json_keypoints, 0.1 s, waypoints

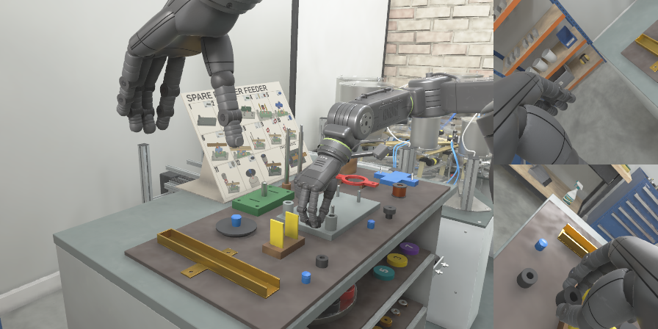R 403 74 78, 1 7 -100, 9 99 7, 13, tips 13 27 104, 20 53 105, 5 53 105, -8 34 48, -18 34 43. L 300 455 324, 0 0 -100, -100 0 0, 81, tips 13 10 103, 18 -89 104, 3 -90 105, -11 -90 102, -24 -88 86. Base. Camera 29 688 397, 64 -71 -29, -75 -67 0
{"right": {"points": [402.2, 65.7, 198.0, 401.7, 57.4, 77.1, 404.6, 90.4, 79.4], "thumb": [13.5, 27.2, 104.0], "index": [19.5, 52.6, 104.9], "middle": [5.2, 53.5, 104.9], "ring": [-8.3, 34.3, 47.7], "little": [-18.3, 34.2, 43.4]}, "left": {"points": [300.3, 454.8, 443.9, 249.6, 454.7, 324.1, 350.2, 454.8, 323.8], "thumb": [12.6, 10.4, 103.3], "index": [17.7, -89.1, 104.2], "middle": [3.3, -89.6, 105.2], "ring": [-10.6, -90.1, 102.1], "little": [-23.7, -87.9, 85.7]}, "base": [0.0, 0.0, 0.000]}

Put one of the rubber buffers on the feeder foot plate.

{"right": {"points": [437.2, -55.4, 201.5, 436.7, -58.6, 81.1, 438.7, -37.8, 82.3], "thumb": [14.8, 47.0, 95.8], "index": [18.4, 43.5, 101.6], "middle": [4.5, 42.6, 100.2], "ring": [-8.4, 34.4, 47.5], "little": [-18.1, 34.2, 43.4]}, "left": {"points": [300.3, 454.4, 444.0, 249.7, 454.6, 324.1, 350.3, 454.6, 323.8]}, "base": [0.0, 0.6, 0.000]}
